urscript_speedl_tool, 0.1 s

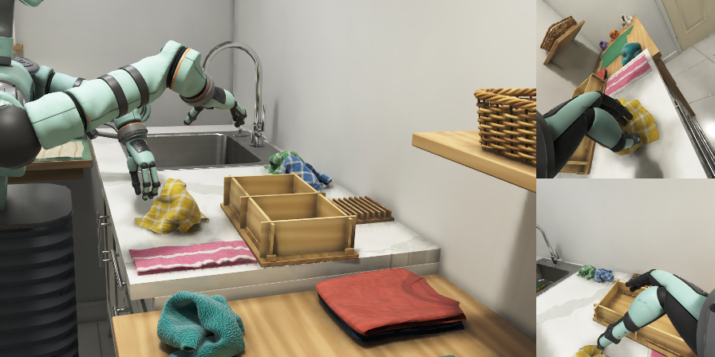R -103 204 1147, -24 71 67, 94 0 34, 81, tips 13 -10 103, 18 89 104, 3 90 105. L -260 378 1205, 0 100 0, -70 0 72, 24, tips 12 -21 104, 19 -58 106, 3 -57 106. Base. Camera 443, 1 27 96, 100 -3 0

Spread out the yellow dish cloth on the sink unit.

speedl(in_tool([0.000, 0.000, 0.000, 0.00, 0.00, 0.00]), a=5) # right
rq_move(0) # right
set_thumb([0.000, 0.000, 0.000]) # right
set_index([0.000, 0.000, 0.000]) # right
set_middle([0.000, 0.000, 0.000]) # right
speedl(in_tool([0.020, -0.018, 0.051, -0.01, 0.00, -0.12]), a=5) # left
rq_move(177) # left
set_thumb([0.000, 0.000, 0.000]) # left
set_index([0.000, 0.000, 0.000]) # left
set_middle([0.000, 0.000, 0.000]) # left
set_base([0.000, 0.000, 0.00])
